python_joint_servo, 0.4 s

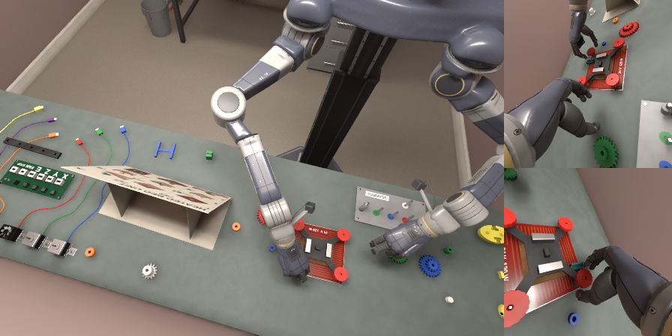R joints 22 76 -104 60 94 -35 -16, 611 -38 50, 0 0 -100, 64 77 0, 53, tips 15 12 125, 24 80 126, 6 81 126, -10 40 66, -22 39 60. L joints 68 66 -93 100 75 -56 -17, 477 203 106, 0 1 -100, -69 73 1, 53, tips 15 -13 124, 23 -81 125, 6 -81 125, -10 -40 67, -21 -39 60. Torso joints 621. Base. Camera 789 -143 921, -45 -12 -88, -32 95 3
right.servo_j([0.380, 1.329, -1.816, 1.046, 1.647, -0.606, -0.272])
right.gripper.move(0.053)
right.move_thumb(0.015, 0.012, 0.125)
right.move_index(0.024, 0.080, 0.126)
right.move_middle(0.006, 0.081, 0.126)
right.move_ring(-0.010, 0.040, 0.066)
right.move_little(-0.022, 0.039, 0.060)
left.servo_j([1.184, 1.144, -1.622, 1.752, 1.308, -0.978, -0.290])
left.gripper.move(0.053)
left.move_thumb(0.015, -0.013, 0.124)
left.move_index(0.023, -0.081, 0.125)
left.move_middle(0.006, -0.081, 0.125)
left.move_ring(-0.010, -0.040, 0.067)
left.move_little(-0.021, -0.039, 0.060)
torso.move(0.621)
base.move(0.000, 0.000, 0.000)

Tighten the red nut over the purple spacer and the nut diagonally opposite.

right.servo_j([0.380, 1.330, -1.817, 1.048, 1.644, -0.605, -0.268])
right.move_thumb(0.015, 0.012, 0.124)
right.move_index(0.024, 0.081, 0.126)
right.move_little(-0.021, 0.039, 0.060)
left.servo_j([0.960, 1.019, -1.650, 1.863, 0.782, -1.051, 0.396])
left.move_thumb(0.015, -0.012, 0.124)
left.move_index(0.023, -0.081, 0.126)
